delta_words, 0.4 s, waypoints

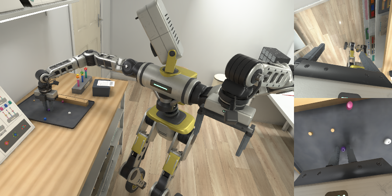R -503 724 983, 0 100 0, 99 0 -11, 23. L 231 368 418, 0 100 0, -81 0 58, 110. Base. Camera 742, 5 52 85, 99 -10 0

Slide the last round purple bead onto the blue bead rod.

R up 9 close 13 L right 0 B500500500
